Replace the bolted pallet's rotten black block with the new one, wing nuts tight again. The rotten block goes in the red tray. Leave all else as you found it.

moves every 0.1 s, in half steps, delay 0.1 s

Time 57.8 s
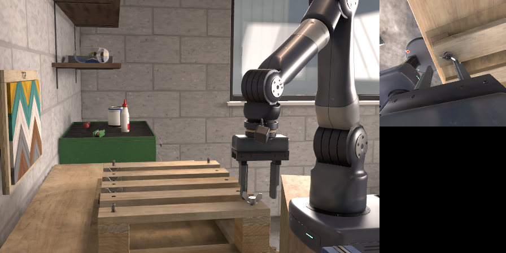C507 R536562469499600500401499483053e585453515

R487500483500496500500
R491498480500494500500
R497498486500496502500
R500498496500498502500
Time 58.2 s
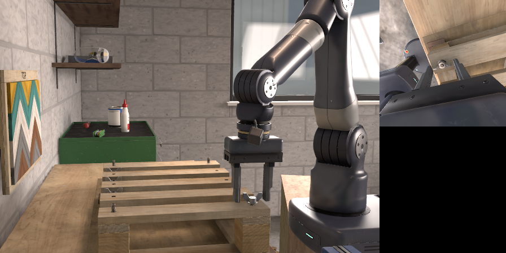C507 R532563464499600500402499480053e582454512

hold
R500500502
R500500502500500500475
hold
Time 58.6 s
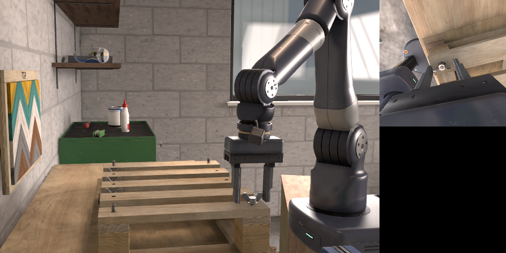C507 R532563463498600500402498479053e582454512

hold
hold
hold
hold
R496498500
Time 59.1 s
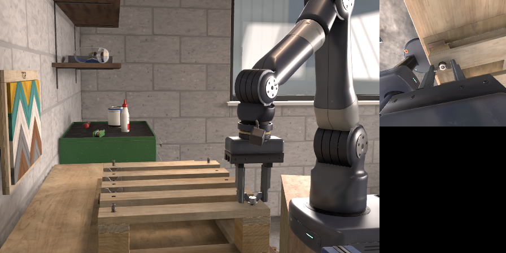C507 R533563464499600501402499479040e582454512

R496492500
R496486500
R496488500
hold
hold
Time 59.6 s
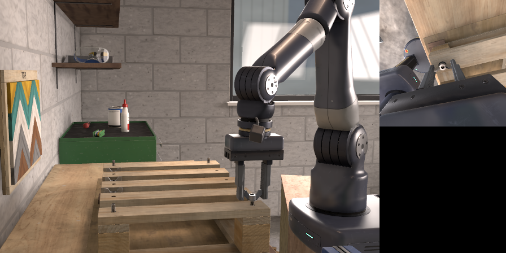C507 R532561464499600501402499479040e583454512

R498480500
R490466500
R460470496498498500500
R426484491
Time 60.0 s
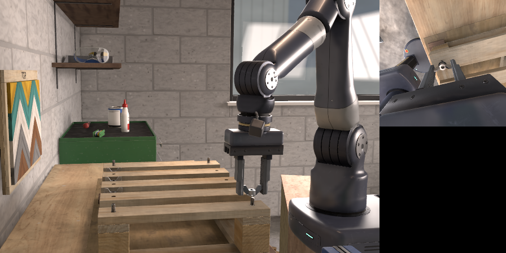C507 R531557463498600500402498479040e583454513

R403494486500498500500
R399498486500498500500
R399500486500498500500
R399500486
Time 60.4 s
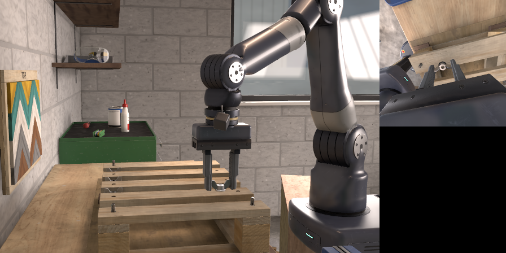C507 R513555461499600500402499478040e572458507

R399500486498496502500
R399498488
R400498492500498500500
R400498500500498500500
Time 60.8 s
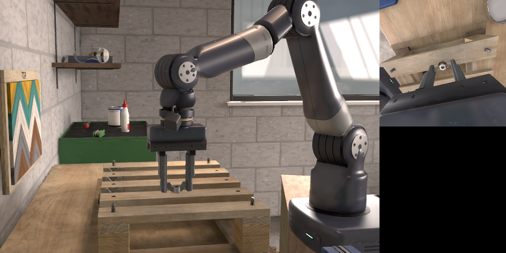C507 R491555457499600500403499476040e557466501

R401500514
R407502528498498502500
R420510537
R438524537500498500500
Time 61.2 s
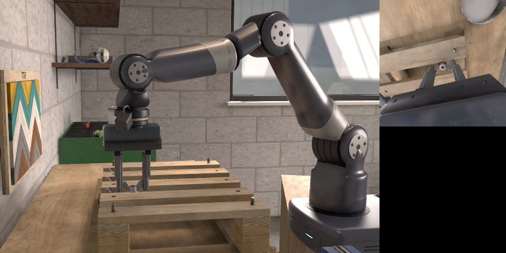C507 R469556459500600500403500474040e542477498

R465542524
R490552510500498502500
R502542502
R504524500
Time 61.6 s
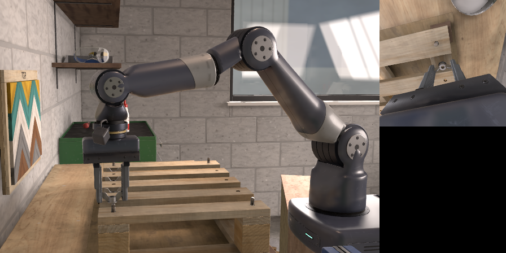C507 R460565464499600500404499473040e535484499

R502510502
hold
hold
hold
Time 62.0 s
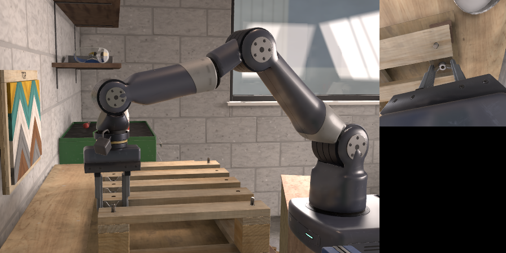C507 R460568464499600500404499473040e535484499

hold
hold
R504498502
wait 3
R502498502500500500532
hold
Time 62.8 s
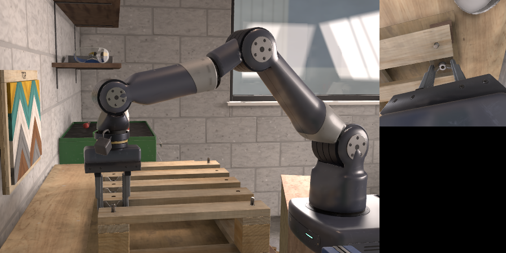C507 R461568464499600500404499473040e535484499

hold
hold
hold
hold
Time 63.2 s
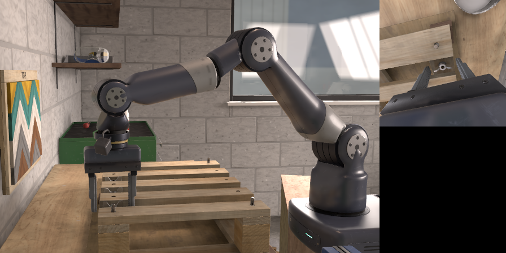C507 R461568464499600500404499473070e535484499

R502486502
R502464502
R502450502
R502446502
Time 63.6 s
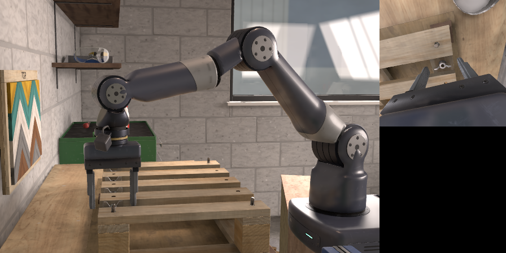C507 R461565464499600500404499473072e535483499

R514456499500518500500
R538476494500546500500
R556490492500566500500
R560496491498572500500
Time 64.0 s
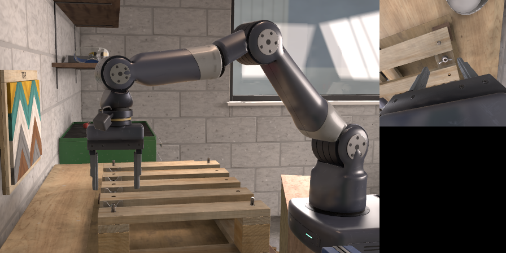C507 R464556464499600500401499489072e539479500

R560498491498574500500
R560498491500574498500
R558498492500574498500
R558498492500576500500
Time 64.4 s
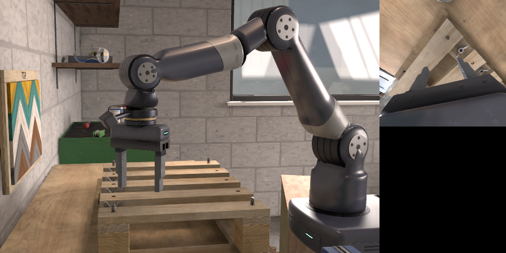C507 R477556461499600500409499542072e548472501

R560498491500574500500
R562498491500574500500
R558502492498574500500
R556506492498574500500
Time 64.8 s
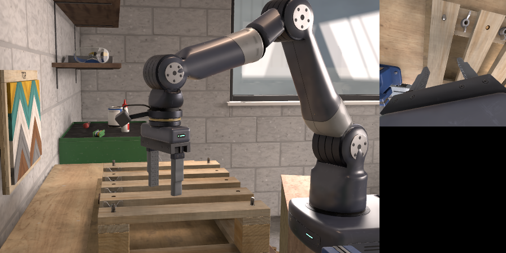C507 R489556459499600500445499584072e557466501

R542524494500558498500
R520546497500528498500
R506554502
R502538502
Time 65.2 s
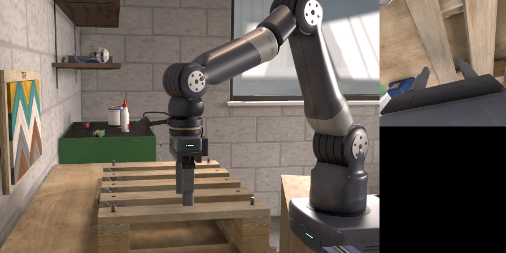C507 R498561457499600500482500598072e560465501

R500520502
hold
hold
hold
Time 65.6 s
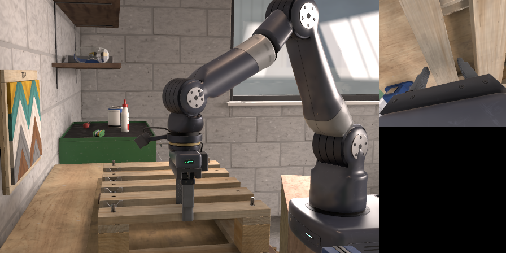C507 R498567457500600500482500598072e558466500

R502498502500500502473
hold
R502498502500500500500
hold
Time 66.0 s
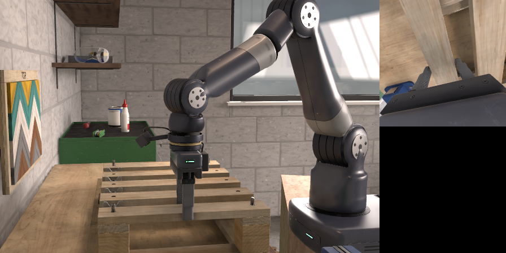C507 R498567457499600500482500598058e558466500

hold
R500496502
R500478502
R502458502
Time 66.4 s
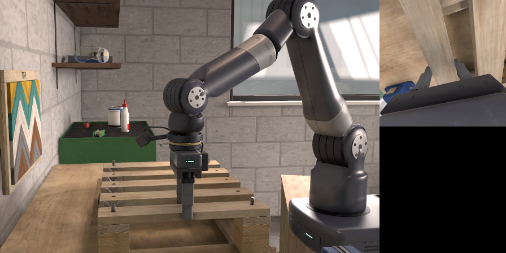C507 R498567457499600500482500598057e558466500

R502448504
R500448508
R494464538
R489482573
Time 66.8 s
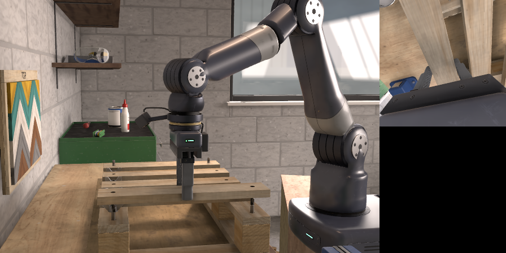C507 R498557459499600500482500598057e561463502

R486494593
R486502595
R488520583
R491534562
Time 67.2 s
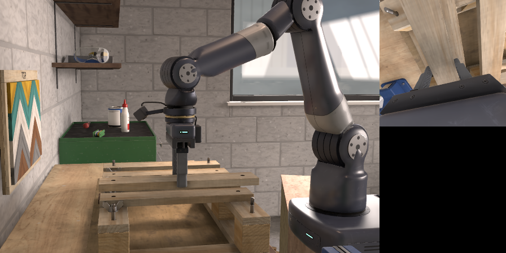C507 R494557478499600499482500598057e563460510

R497534534
R501524514
R500510502
hold
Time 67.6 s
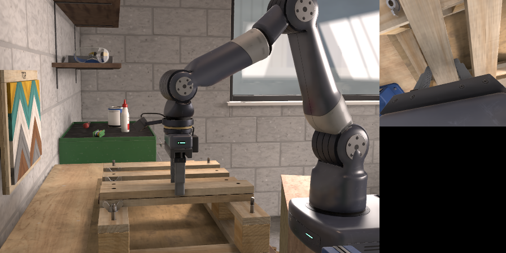C507 R493563484499600500482500598057e561461512

hold
hold
R502500502500500500512
hold
hold
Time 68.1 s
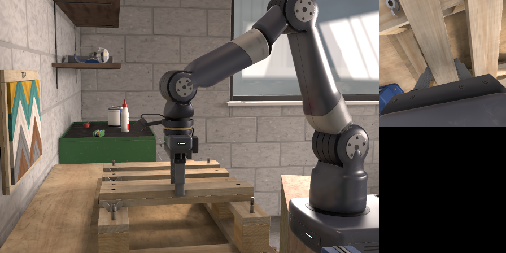C507 R493563484499600500482500598062e561461512

hold
R502506502
R502520502
R500524502
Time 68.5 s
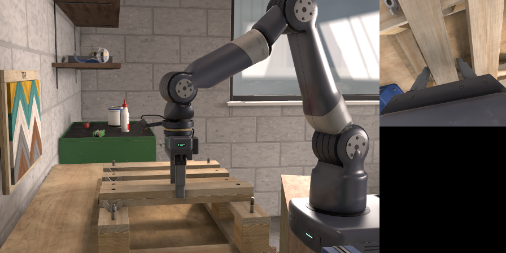C507 R493564484499600500482500598069e560461512

hold
hold
hold
R502498500500500500476
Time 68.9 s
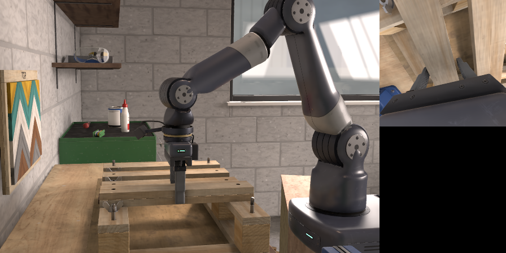C507 R493567484499600500482500598069e559462511

hold
hold
hold
hold
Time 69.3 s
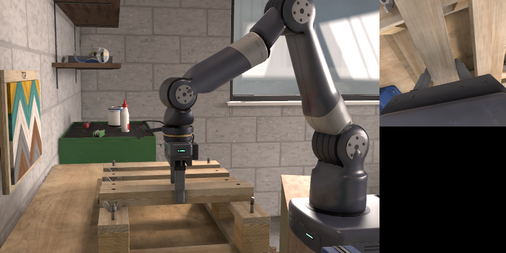C507 R493567484499600500482500598058e559462511

R500498502
R500484502
R500470502
R502462502
R502464508
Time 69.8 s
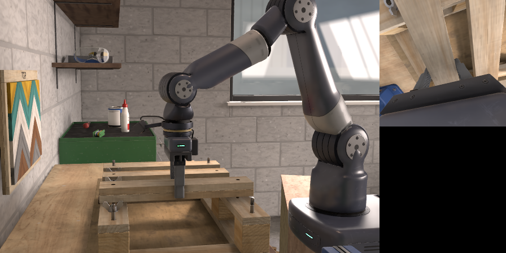C507 R493563484499600500482500598058e560462512

R496472536
R489482567
R488492585
R486498589
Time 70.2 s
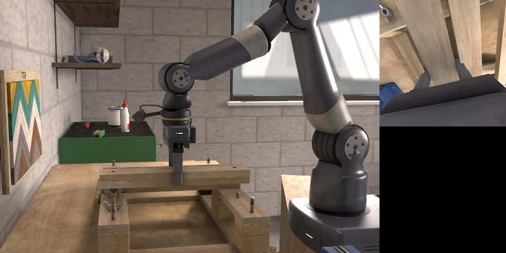C507 R491559495499600500482500598058e563459517

R488506585
R491514568
R494518540
R499516514
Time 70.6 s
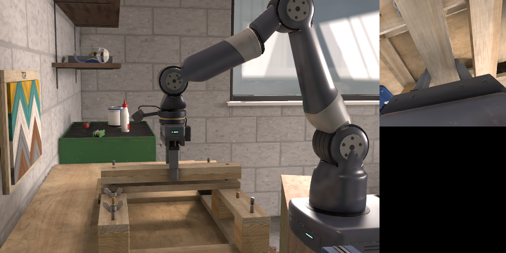C507 R489561509499600500482500598058e562460521

R502510502
hold
hold
R502500500500500500514
hold
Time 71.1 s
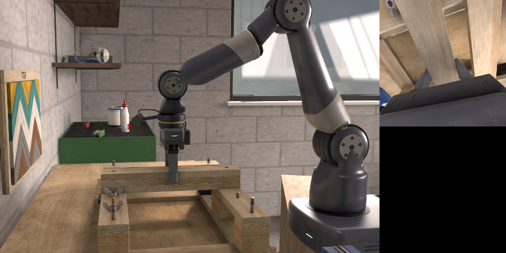C507 R488563510499600500482500598058e560460522

hold
hold
R500490502
R500470502
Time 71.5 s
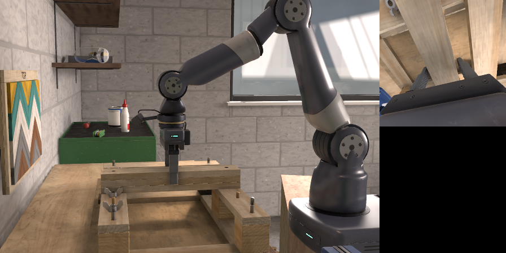C507 R489563510499600500482500598072e560460522

R502456500
R502452500
R497462522
R491478562
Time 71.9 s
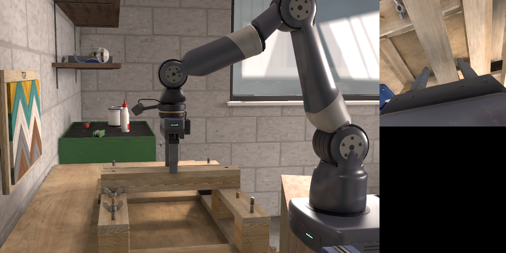C507 R489555510499600500482500598072e564459522

R484490593
R484496603
R482500605
R482500605
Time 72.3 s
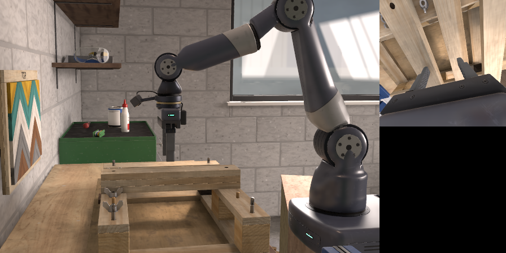C507 R485552527499600500482500598072e563459528

R482500605
R482500605
R484510599
R488524585
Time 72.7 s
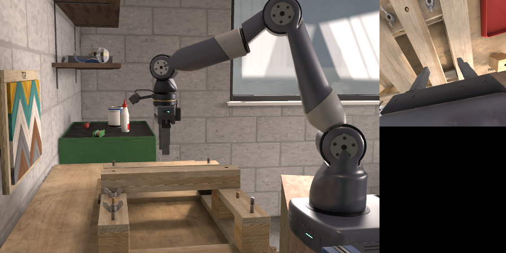C507 R481553549499600500482500598072e558461535

R492542558502500502500
R497558526
R500556504
R500538498
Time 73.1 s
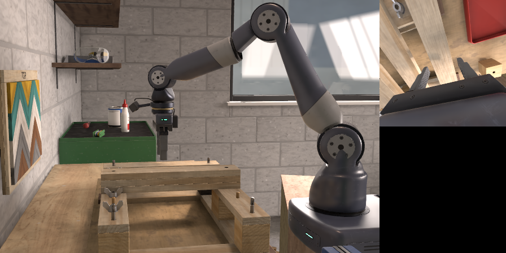C507 R479561562499600500482499598072e553465541

R502520498
R502506500
hold
hold
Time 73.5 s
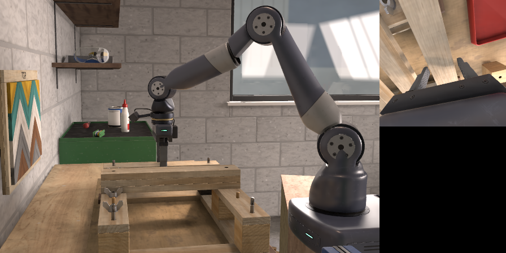C507 R479567562499600501482499598072e551466542

hold
hold
R500498498
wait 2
R502500500
hold
R502500500500500500473
hold
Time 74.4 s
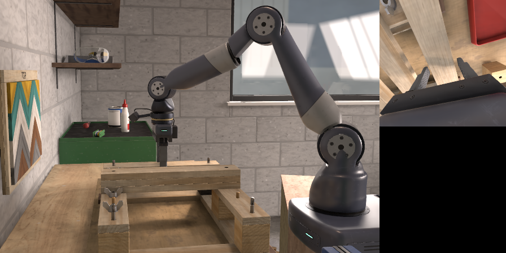C507 R479567562499600501482499598072e551466542

hold
hold
hold
hold
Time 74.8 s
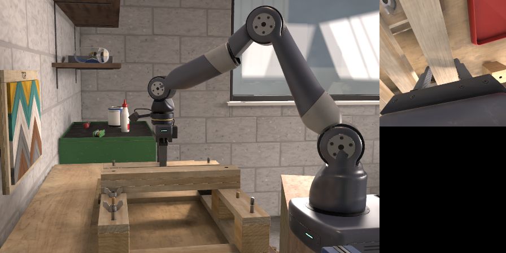C507 R479567562499600501482499598057e551466542

R502494500
R502478500
R502458500
R502448500
R504450494
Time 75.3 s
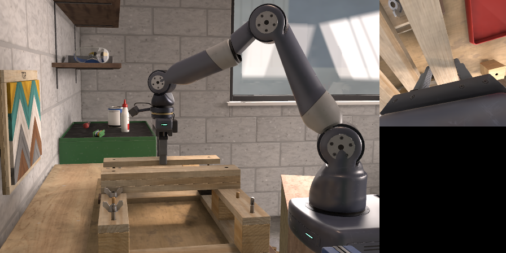C507 R479561562499600501482499598057e552465541

R506466464
R513482429
R518494411
R520504409
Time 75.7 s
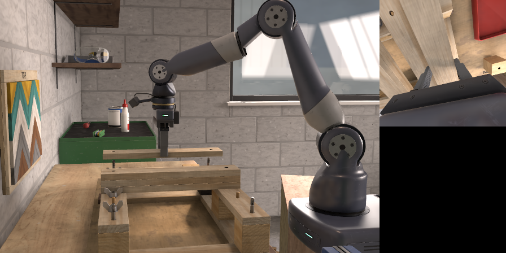C507 R481555552499600501482499598057e557462537

R517522421
R511536439
R507534468
R504524490
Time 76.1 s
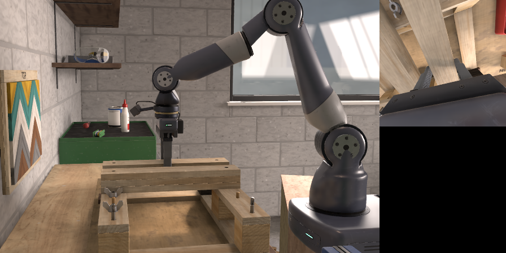C507 R484561536499600501482499598057e559461531

hold
R500502502
hold
hold
R502500502500500500512
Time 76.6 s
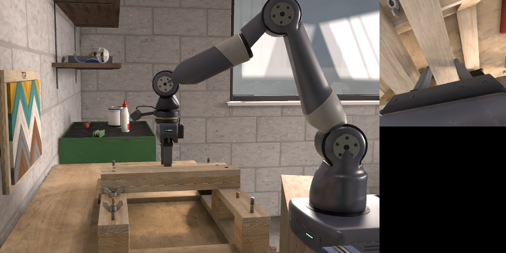C507 R484563536499600501482499598057e557461531

hold
hold
R500500500
R500508500
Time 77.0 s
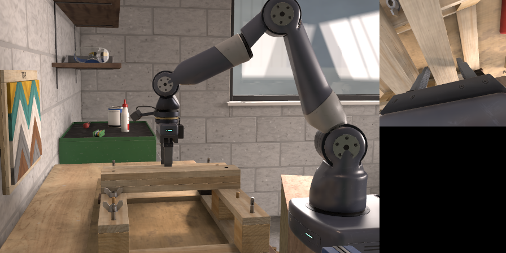C507 R484563536499600501482499598069e557461531

R500522500
R502522500
R502512500
hold
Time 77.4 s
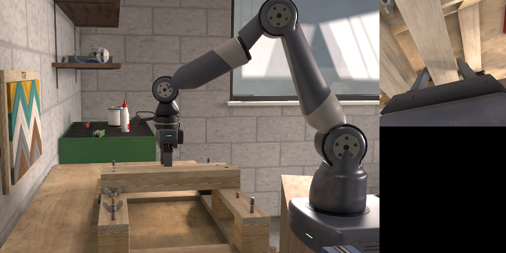C507 R484567536499600501482499598069e555462531

hold
hold
R502498502500500500476
hold
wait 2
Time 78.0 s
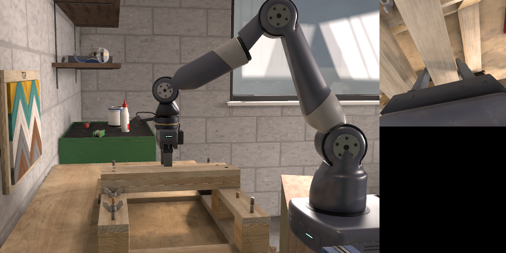C507 R484567536499600501482499598060e555462531

hold
R502494500
R502472500
R502446500
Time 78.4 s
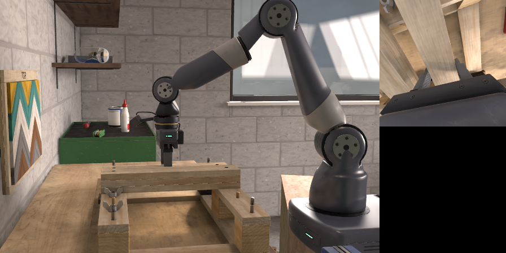C507 R484566536499600501482499598058e555462531

R502434500
R502434496
R507454468
R511476437
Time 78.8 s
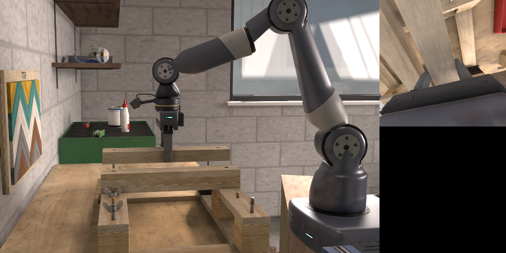C507 R484553534499600501482499598058e561460530

R517492417
R516498415
R517502419498500500500
R515504431
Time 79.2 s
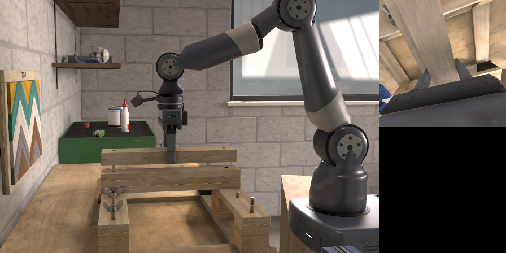C507 R487552517499600501482499598058e564458525

R510510460
R503514488
R500510500
R500502502
